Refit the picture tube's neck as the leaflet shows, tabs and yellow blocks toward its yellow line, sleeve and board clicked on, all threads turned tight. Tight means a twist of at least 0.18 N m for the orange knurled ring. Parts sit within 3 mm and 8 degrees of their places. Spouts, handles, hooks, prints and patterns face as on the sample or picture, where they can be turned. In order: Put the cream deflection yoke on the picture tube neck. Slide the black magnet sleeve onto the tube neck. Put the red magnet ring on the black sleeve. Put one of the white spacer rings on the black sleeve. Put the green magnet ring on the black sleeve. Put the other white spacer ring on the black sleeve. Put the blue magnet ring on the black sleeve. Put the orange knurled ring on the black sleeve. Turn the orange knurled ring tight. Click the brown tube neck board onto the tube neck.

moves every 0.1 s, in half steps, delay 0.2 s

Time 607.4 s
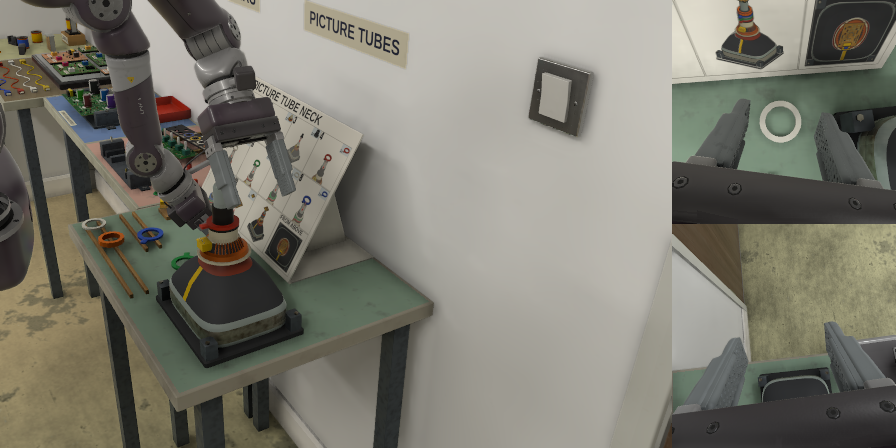C527 R482602455531581451415500447074e432511440 L455663542560578519530500405062e409550522

R549516406498524498500
R550518408500524500500
R549520406500524500500
R549518406500524498500
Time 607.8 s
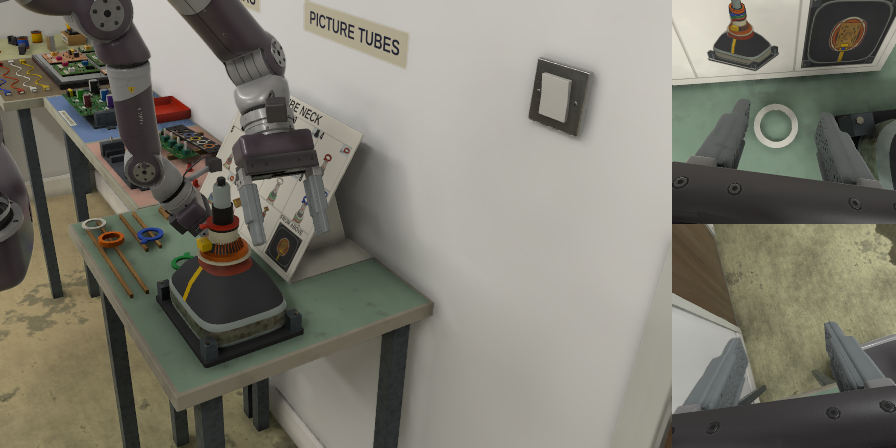C527 R492606434521581445407499463074e441512433 L455664542561577519530500405062e409551522

R548518408500524498500
R548518410500522498500
R548518408498522498500
R545516413498522498500
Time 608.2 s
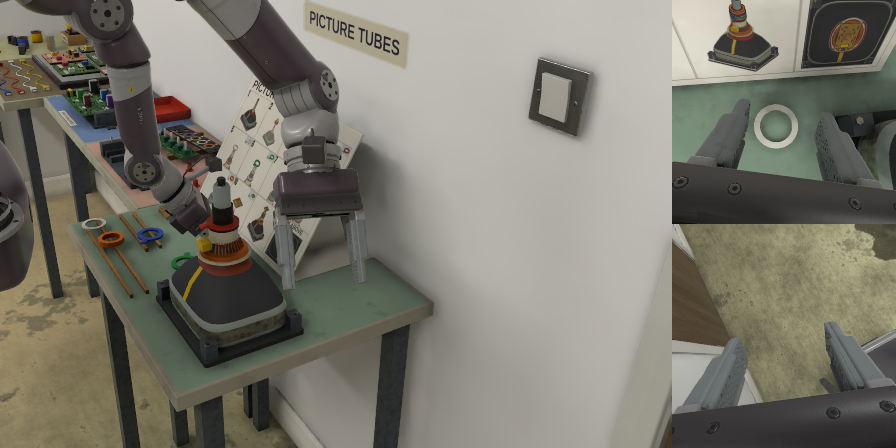C527 R503610414511581443402499480074e451516425 L455664542561577519530500405062e409551522

R536514431500518498500
R524510452500512498500
R513502475
R502498491
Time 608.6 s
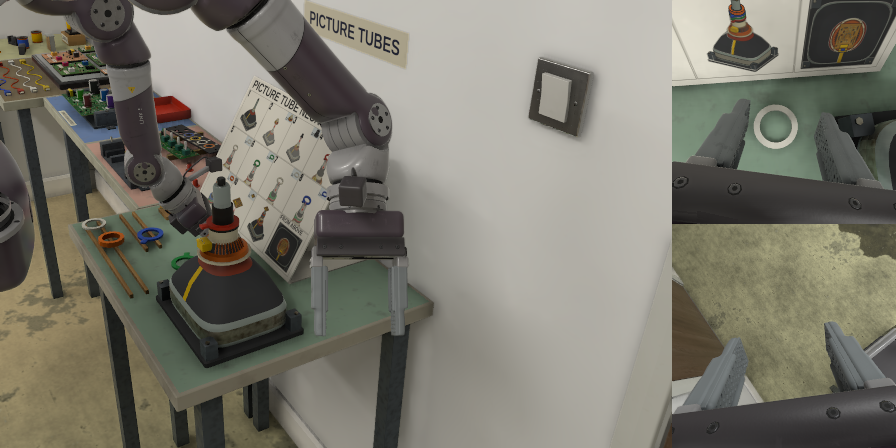C527 R511614399503581441400499494074e459521419 L456664542561577519530500405062e409551522

hold
hold
hold
hold
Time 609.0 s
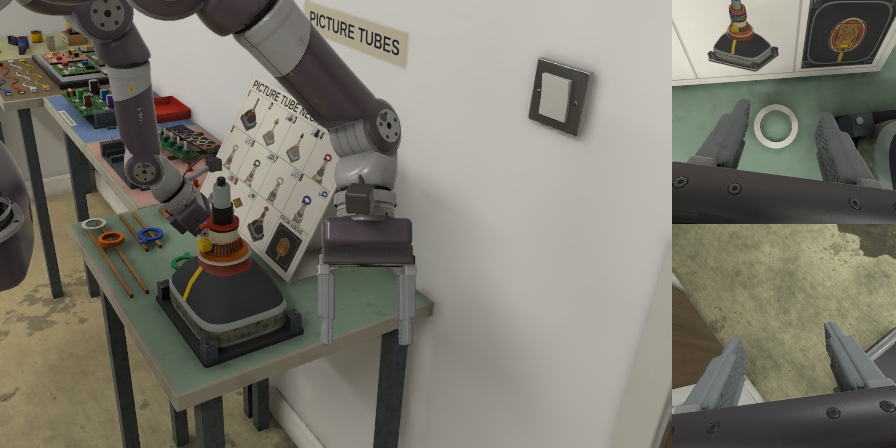C527 R512614398503581441400500494074e460521418 L455663542561577519530500405062e409551522

R498500500
L498500502
hold
L498498500
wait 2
